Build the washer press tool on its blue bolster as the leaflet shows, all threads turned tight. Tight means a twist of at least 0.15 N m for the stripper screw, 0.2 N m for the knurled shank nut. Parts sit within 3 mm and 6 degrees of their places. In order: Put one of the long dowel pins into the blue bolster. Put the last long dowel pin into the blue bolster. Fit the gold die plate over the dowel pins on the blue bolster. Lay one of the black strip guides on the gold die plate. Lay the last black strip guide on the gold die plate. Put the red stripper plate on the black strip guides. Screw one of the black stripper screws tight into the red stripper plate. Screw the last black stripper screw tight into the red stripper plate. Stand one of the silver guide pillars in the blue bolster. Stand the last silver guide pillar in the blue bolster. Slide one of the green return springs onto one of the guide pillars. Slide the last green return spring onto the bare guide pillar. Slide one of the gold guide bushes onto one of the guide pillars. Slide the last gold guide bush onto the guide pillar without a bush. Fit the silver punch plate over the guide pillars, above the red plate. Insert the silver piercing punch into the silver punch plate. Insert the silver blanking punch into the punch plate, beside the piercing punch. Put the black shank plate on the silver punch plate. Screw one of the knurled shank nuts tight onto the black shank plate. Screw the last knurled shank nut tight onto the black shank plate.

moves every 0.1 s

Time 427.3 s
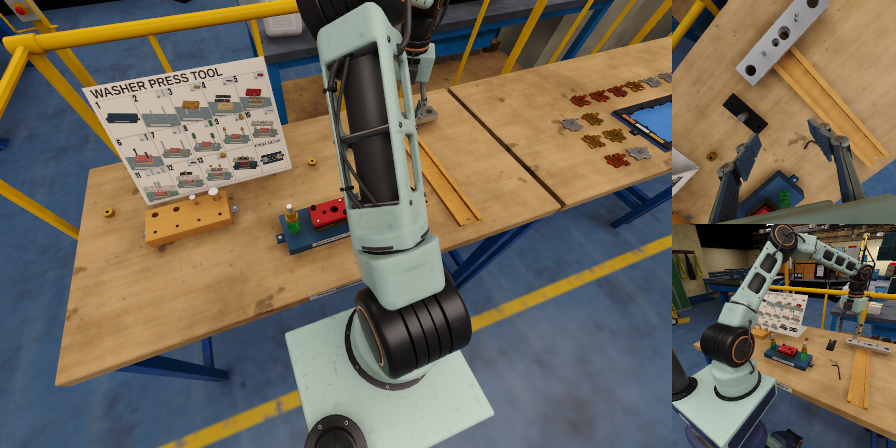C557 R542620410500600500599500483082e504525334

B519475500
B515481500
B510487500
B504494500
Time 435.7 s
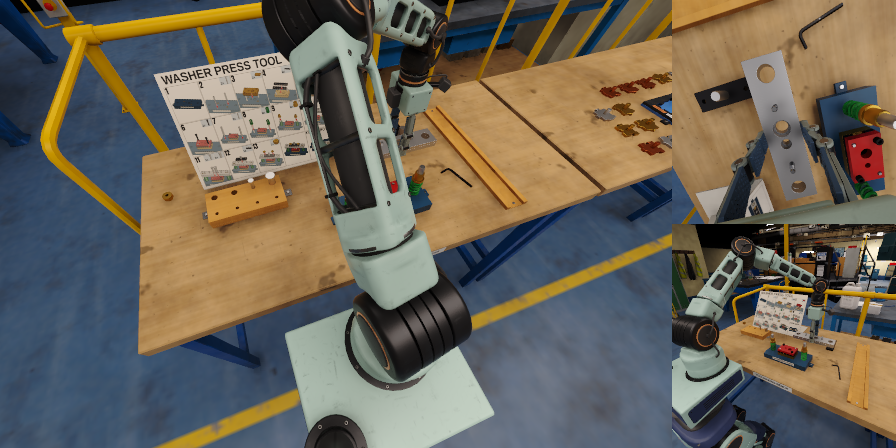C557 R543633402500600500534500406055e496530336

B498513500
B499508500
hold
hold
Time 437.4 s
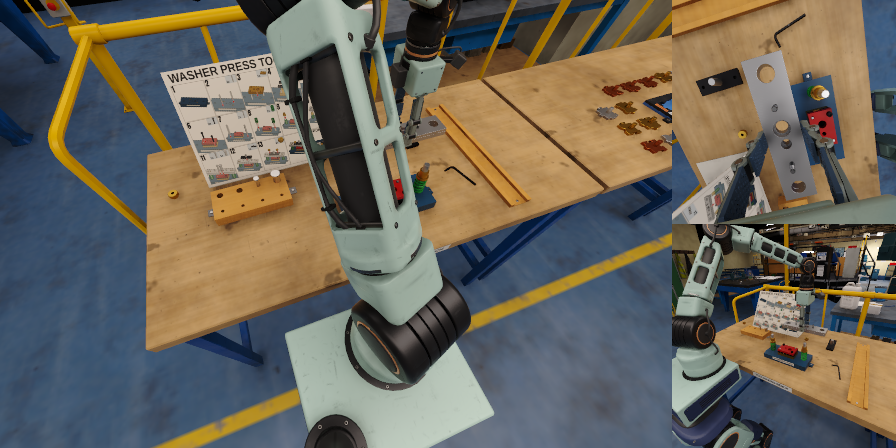C557 R540612387500600500535500406055e494516319

R488494453
R489498454
R491503459
R492506466
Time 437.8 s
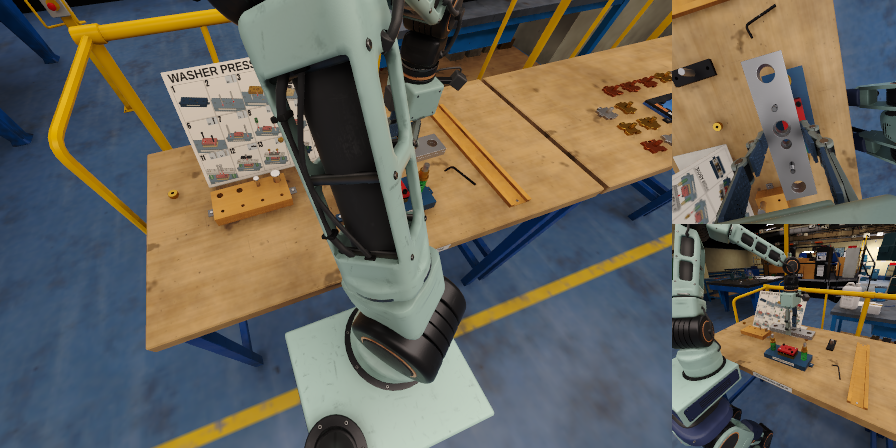C557 R535613368501600500535500406055e494506301

R495509478
R498510490
R499507498
R500503500
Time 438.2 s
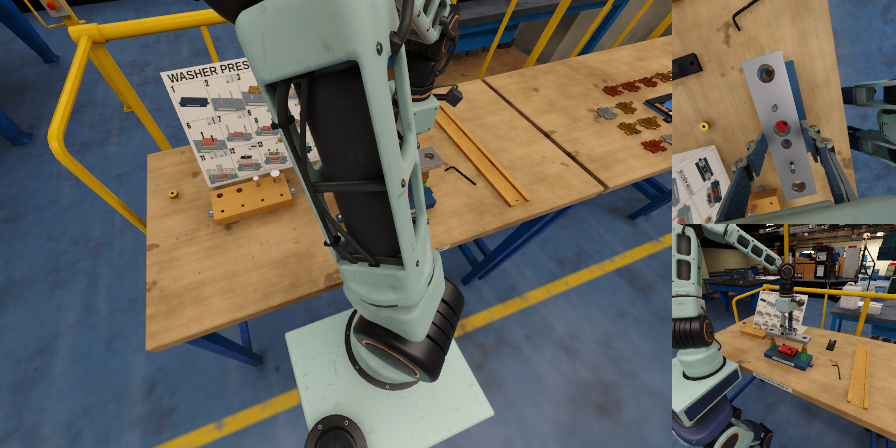C557 R534617364500600500535499406055e494505297

hold
hold
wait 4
R501499500
R501500500499501500500
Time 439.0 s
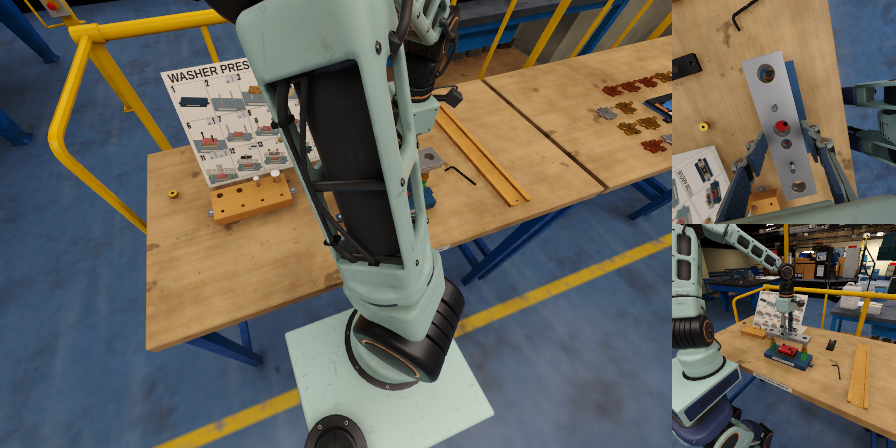C557 R535617364501600500535500406055e494505298

R501501500
R501501500
R501501500
R500501500
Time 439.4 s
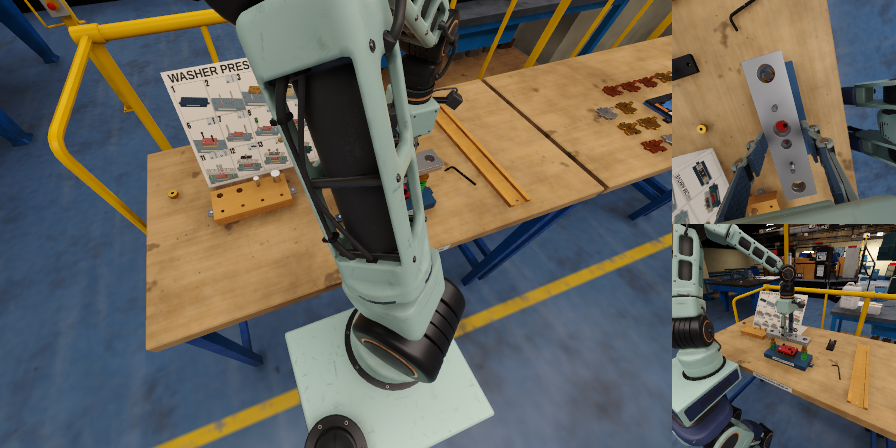C557 R535618364501600499534499406055e494506300

R500501500
R500501500
R500502500
R500503499
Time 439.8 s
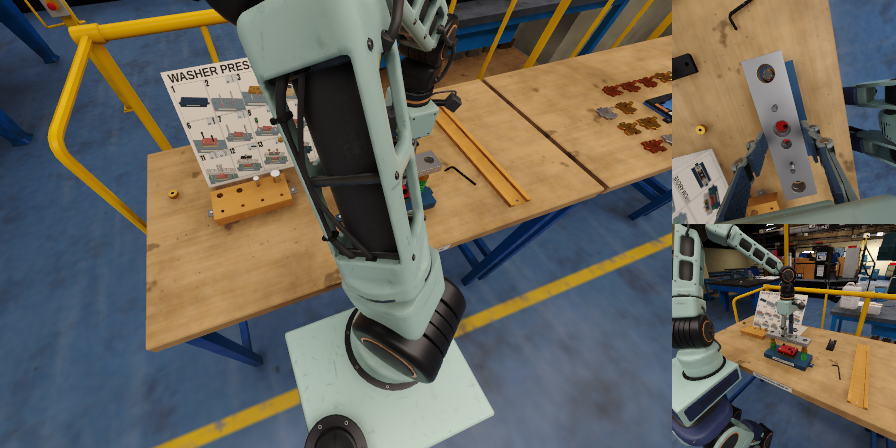C557 R535620364501600499534499406055e493506301

R500503499
R500503500
R500503500
R500503500
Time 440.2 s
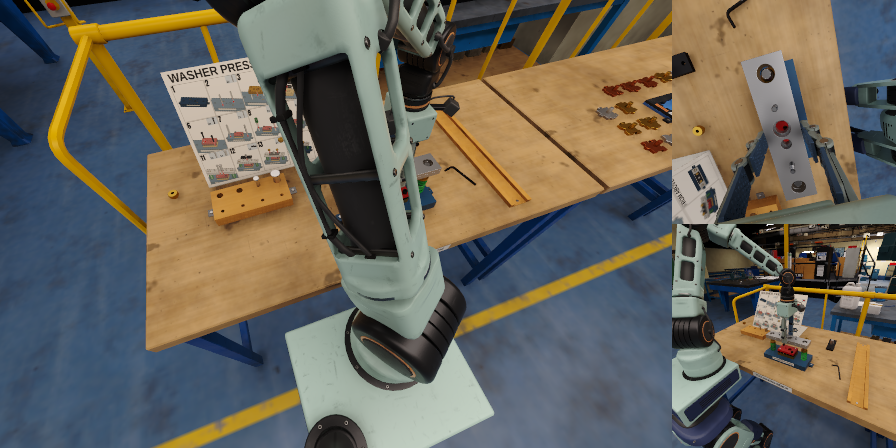C557 R535622364501600499534499406055e493507302

R500503500
R500503500
R500503500
R500503499e496503504
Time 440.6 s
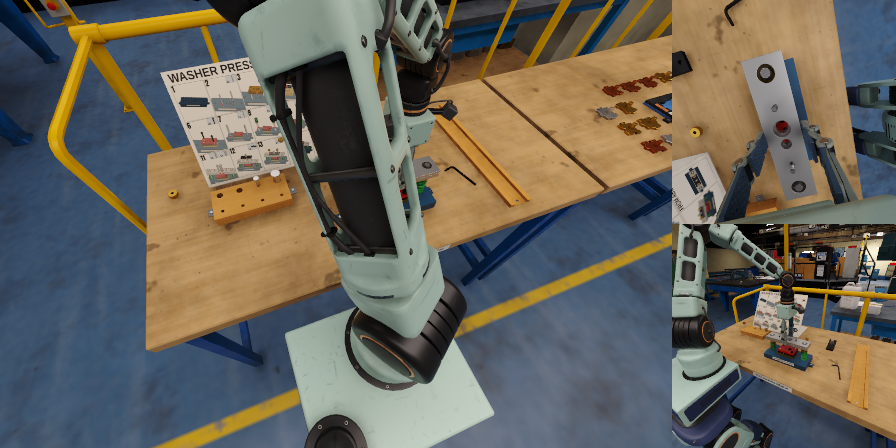C557 R535624364501600499534499406055e493508303

R500503500e496503504
R500503500
R500504499
R500504499
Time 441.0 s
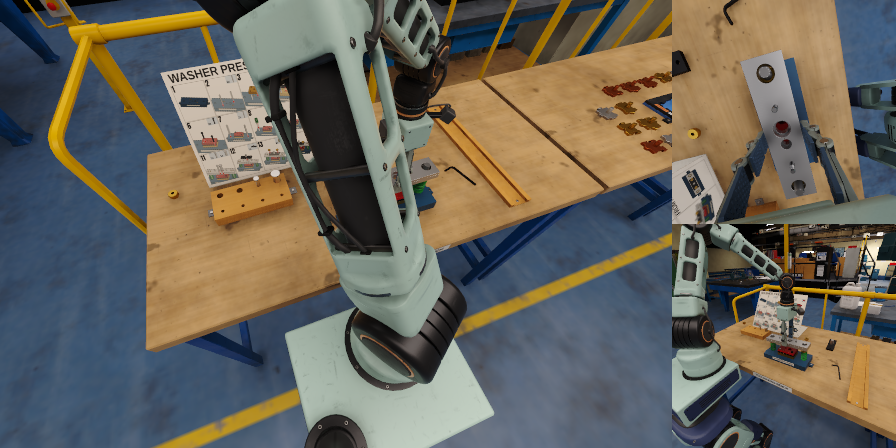C557 R535627364501600499534499406056e491509304

R500504500
R499504500
R499506500
R499507500
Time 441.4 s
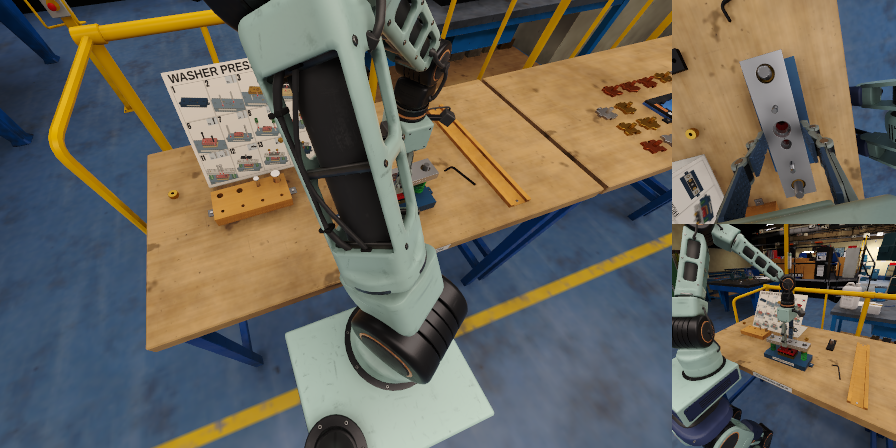C557 R535628365500600499534499406055e492509306

R499508500
R499507500
hold
hold
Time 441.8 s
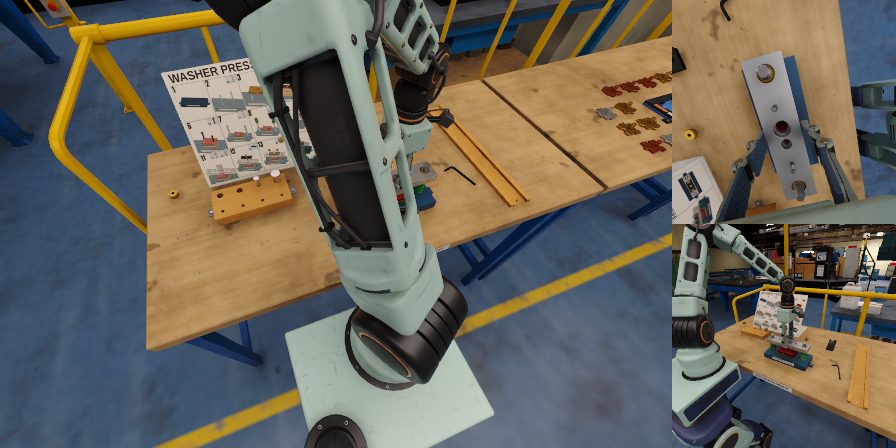C557 R535629365500600499534499406055e492510307

R500504499500500499512
R500501499
R500499500
R500497500
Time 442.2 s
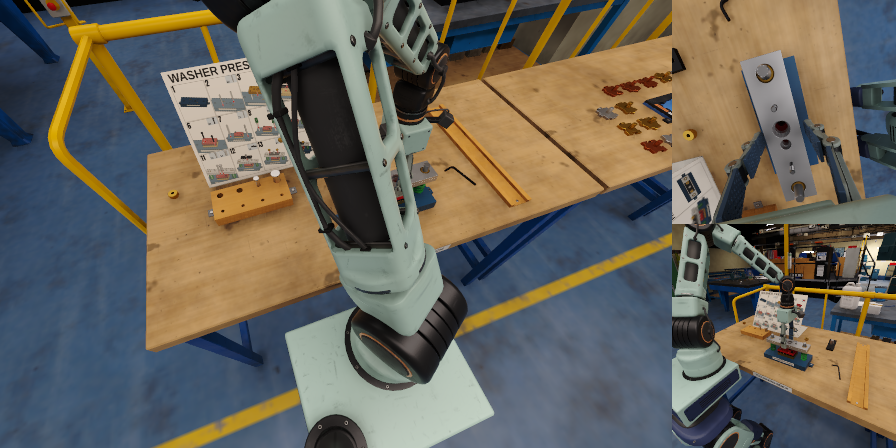C557 R535629364501600499534499406068e491509306

hold
hold
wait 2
R500494500
R499486500
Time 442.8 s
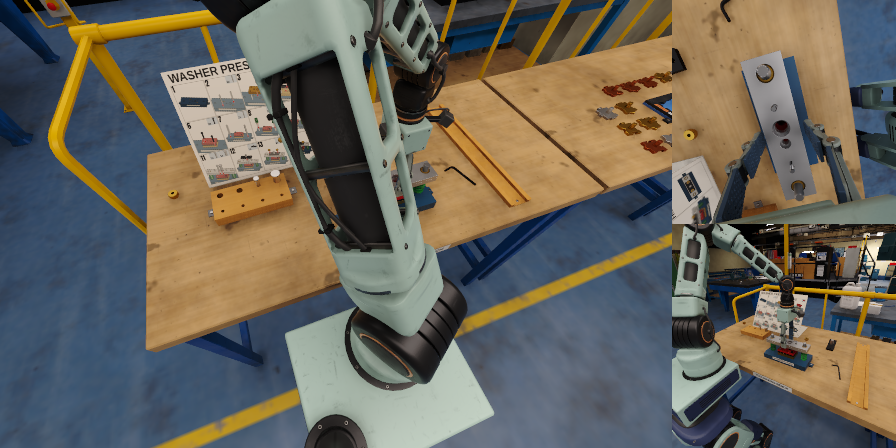C557 R535628364501600499534499406068e492509305

R496474500500497500500
R490466501500494500470
R475468504500489501500
R460476506499484501500
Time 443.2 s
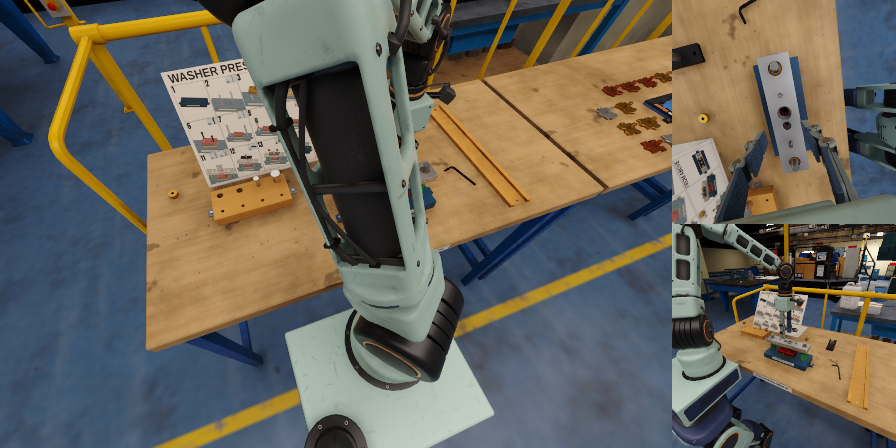C557 R529615365500600500543499410054e494505296

R451485507499480500500e494498484
R448492507500478500500e491500488
R449496506500477500500
R450498507500476501500
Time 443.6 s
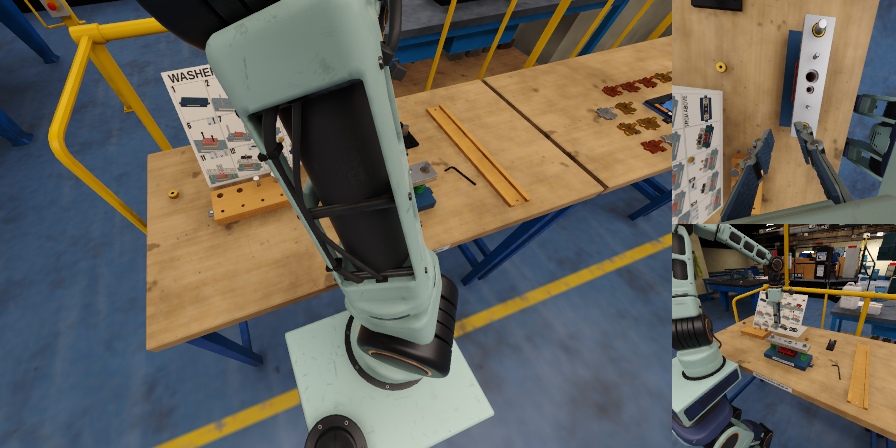C557 R508610368501600499569499428038e491504290

R448500507500474501500
R449500507500473501500
R448500507500472501500
R449500508500473501500
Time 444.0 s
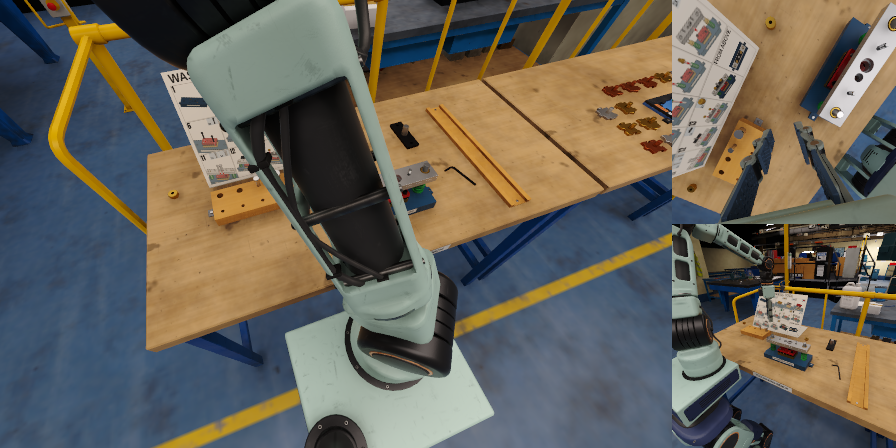C557 R486610371501600499592499461038e487506291

R448501507500473501500
R449503507500474501500e482511507
R451506507500475501500e480514509
R451511507500476501500e480515510
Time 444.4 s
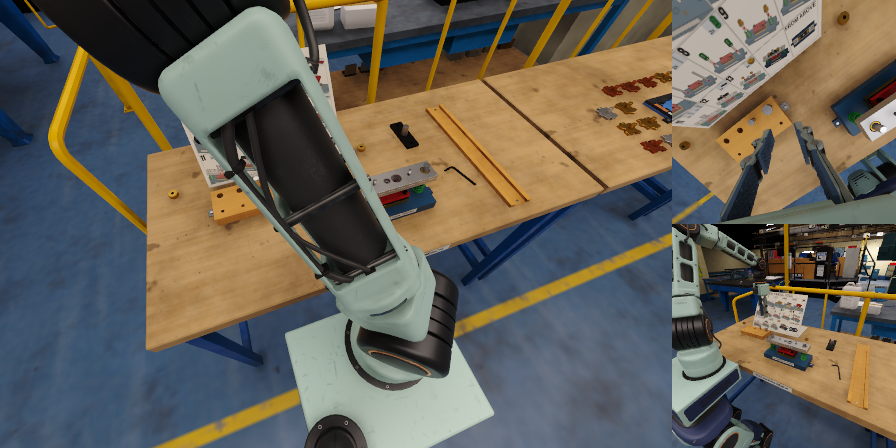C557 R464612374501600499600499500038e479511294

R455519506500479501500
R462526506500482501500
R473530504501486501500
R485531503501489501500
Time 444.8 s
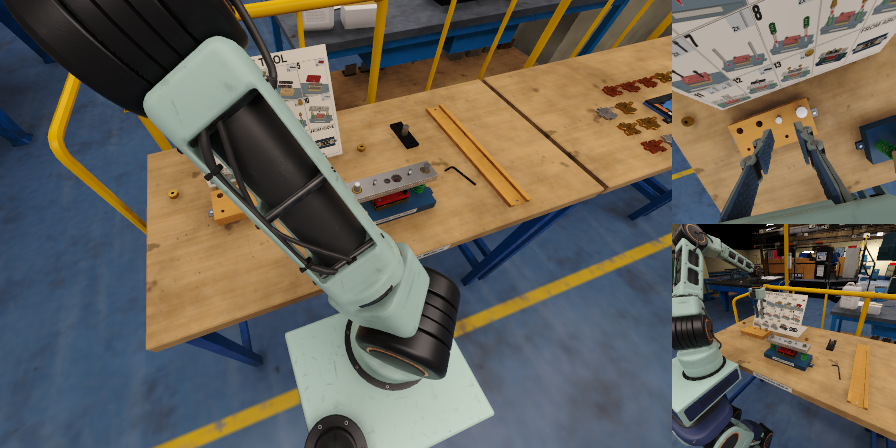C557 R447622376501600499596499528038e471518299

R494526501500493501500
R498519501
R500510500
R501504500501500500500
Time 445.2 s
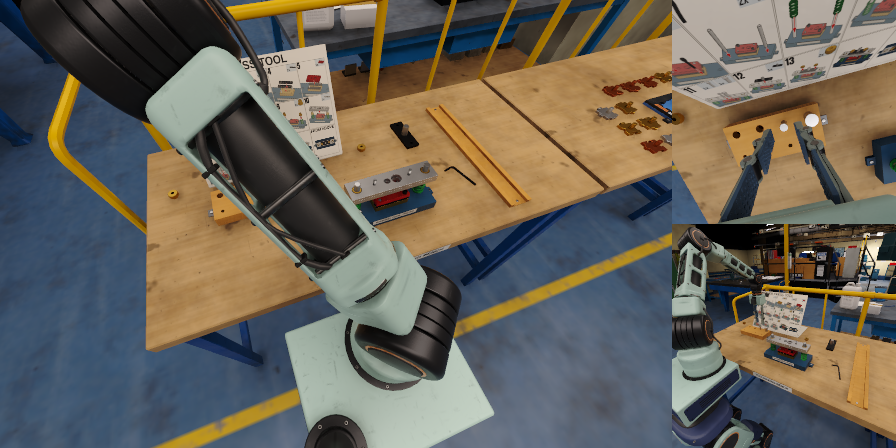C557 R445631377501600499594500534038e468522302

R500501500
hold
R500500500
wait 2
R500504499
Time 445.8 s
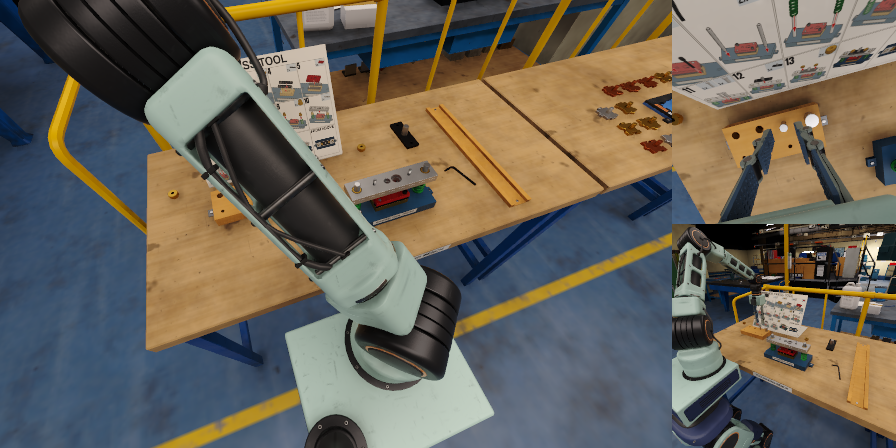C557 R445631377501600499594500534038e468521302

R500508499
R500513499
R500515500
R500512500
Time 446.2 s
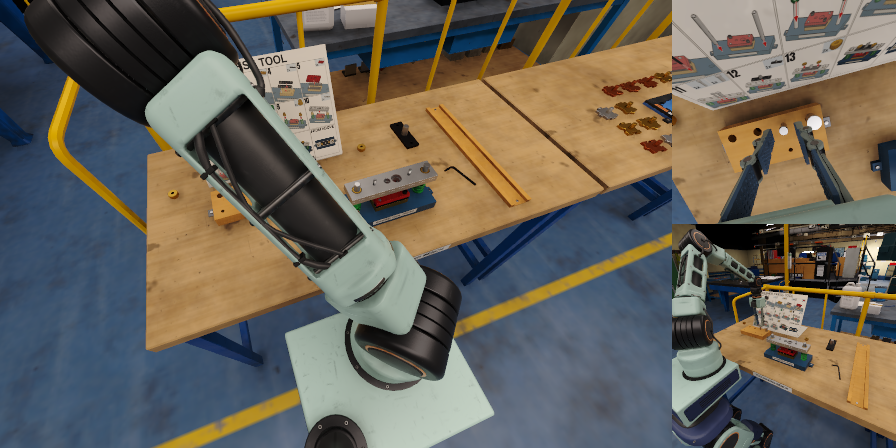C557 R445636376501600499594499534038e467523303

R500506500
hold
hold
R500500500500500501470
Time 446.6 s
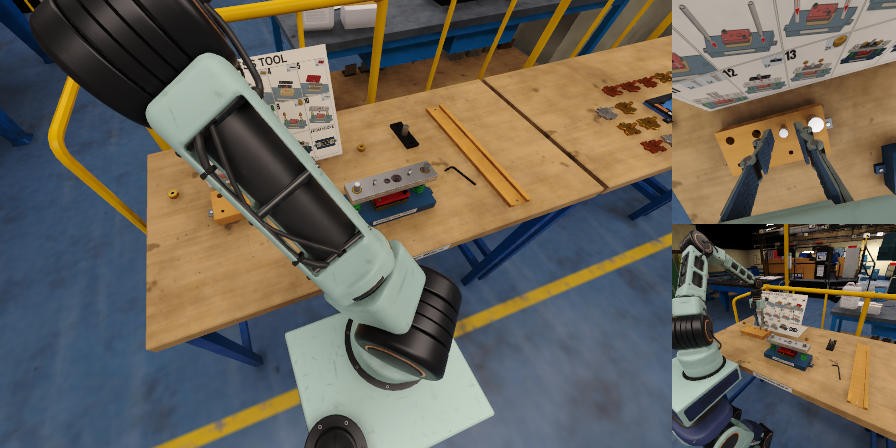C557 R445638376501600499594500534038e467524304

hold
hold
hold
hold
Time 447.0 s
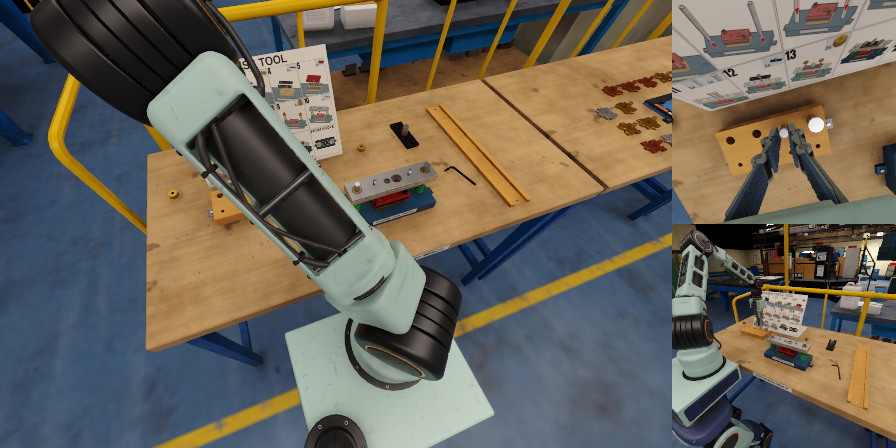C557 R445638376500600499594500534015e467523304

hold
hold
hold
R500493500
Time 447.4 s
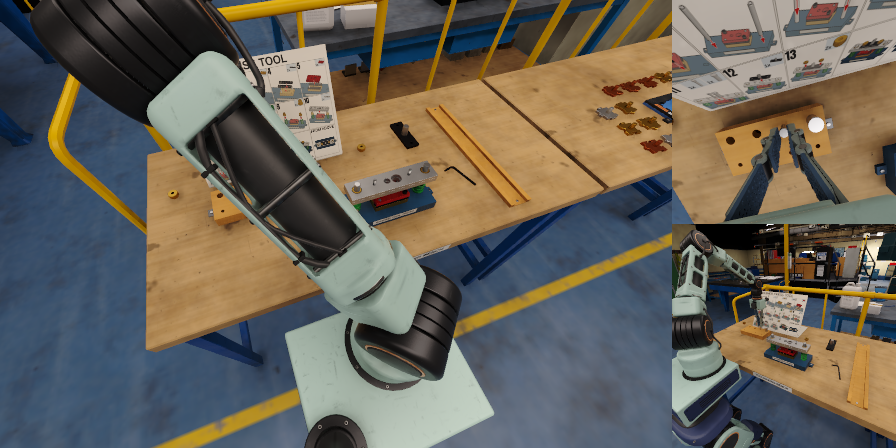C557 R445638376500600499594500534014e467523304

R500484500e501496493
R501470500500502500500
R501459499500504499500
R506450499500507499500
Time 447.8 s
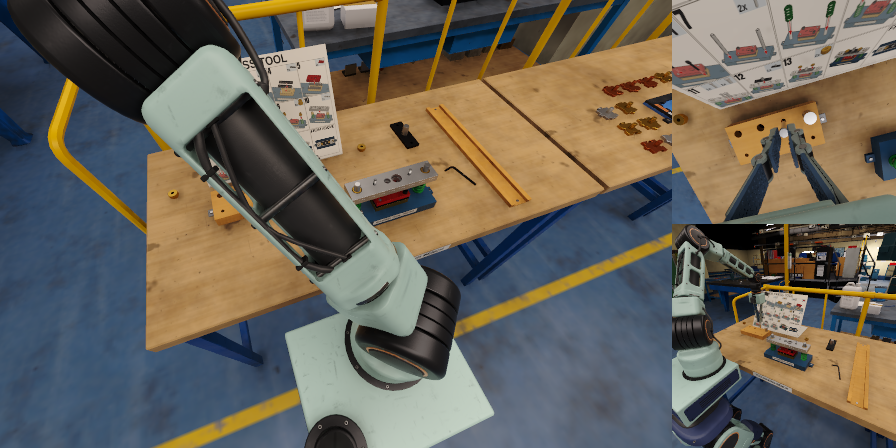C557 R446626376500600500595500531014e470519300

R512448498500511500500
R522452496500514500500
R531457495499516500500
R541467494499518500500e522483486
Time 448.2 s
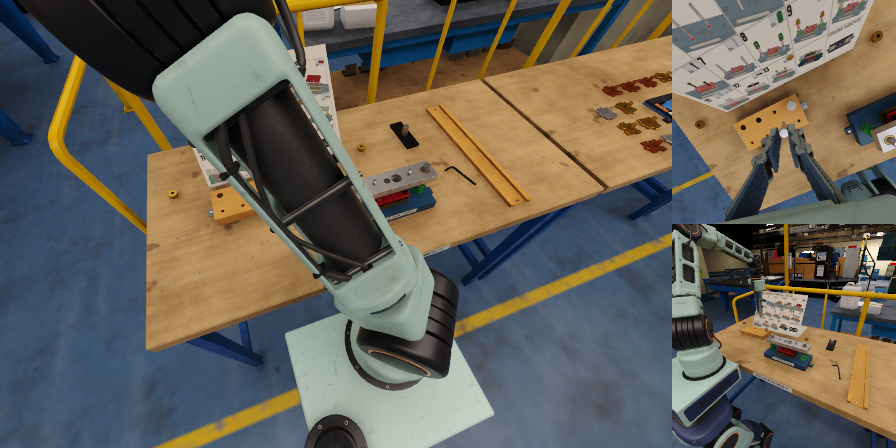C557 R454605375500600500599500512014e479511294

R549477493500519500500
R553487491500520500500
R554494491499520499500
R554498493499520499500
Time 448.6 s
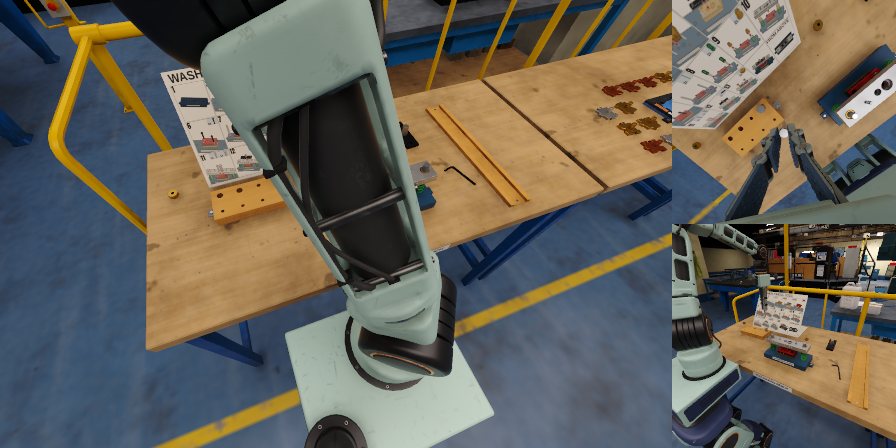C557 R476598371499600500598501483014e491504288

R556500493500521499500e522491491
R556500491500521499500
R554500491500520499500
R555501492500519499500
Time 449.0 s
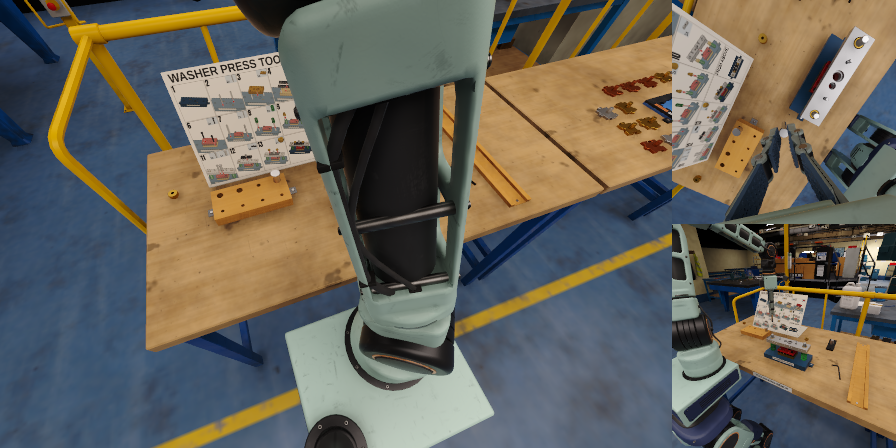C557 R501598368500600500588500453014e502500284

R555503492500518500500
R553506492500516500500
R549511493500514499500e505499503
R540517495500511499500
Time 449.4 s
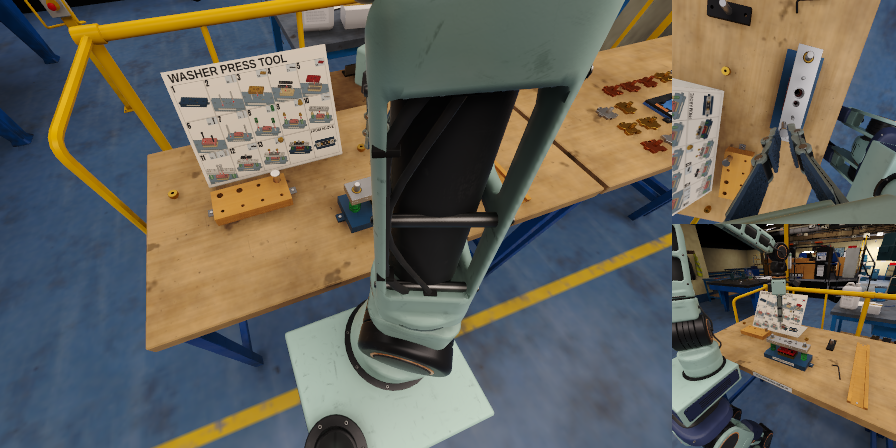C557 R523601364499600500574501433014e510498284

R529522496500508499500
R516522498500505499500
R506518499
R501511500
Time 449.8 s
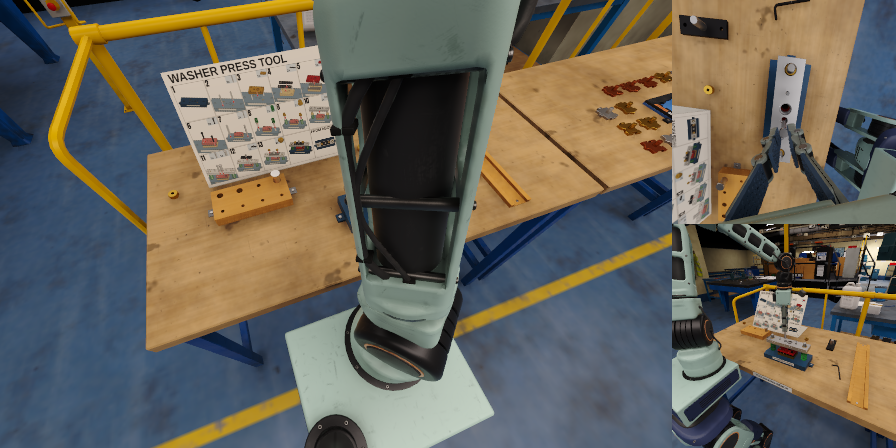C557 R532610363500600500568500427014e505500289

R500505500
hold
hold
R500500501500501500500
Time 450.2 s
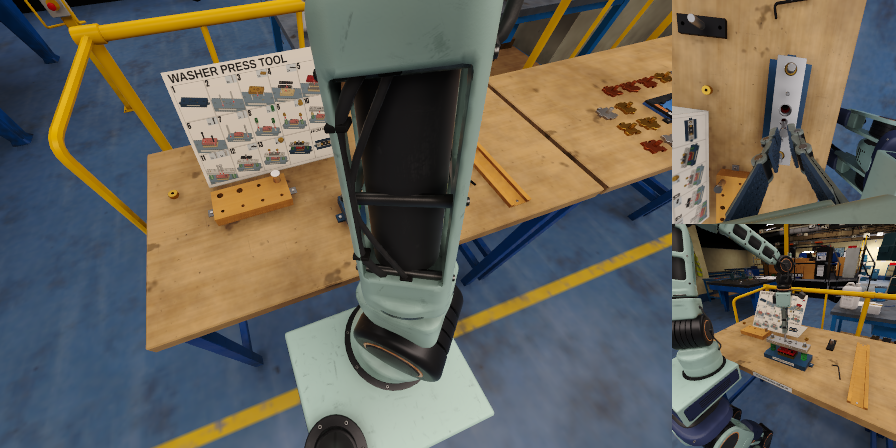C557 R532611363500600500568500427014e505500290

hold
R500500500
hold
hold
hold
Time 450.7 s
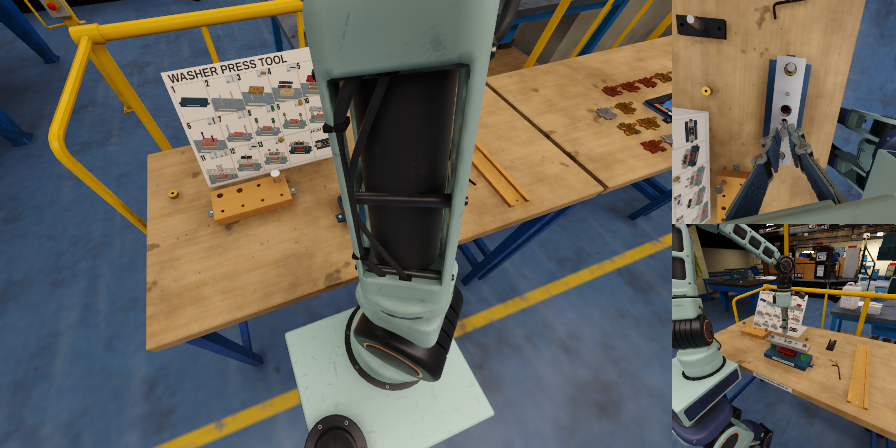C557 R532611363500600500567500426014e505500290

hold
R500501500499500500500
R500502500
R500503501499500500500
R500503500
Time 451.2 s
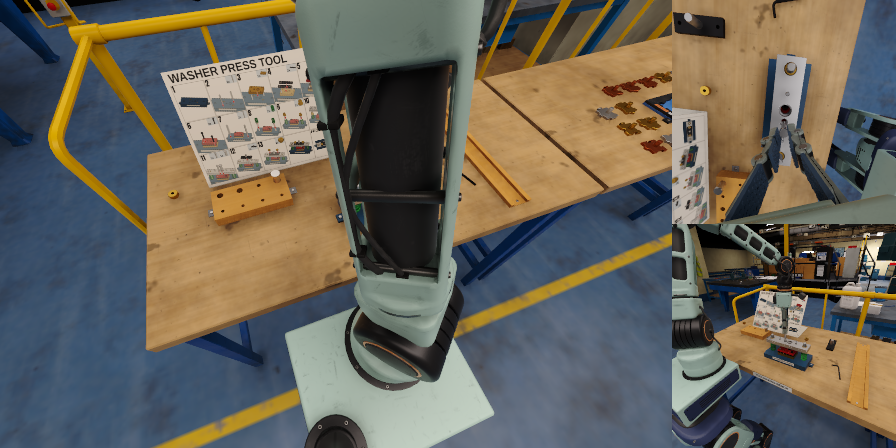C557 R532612363500600499567499426014e503501292

R499503500
hold
R500503500
R501504500
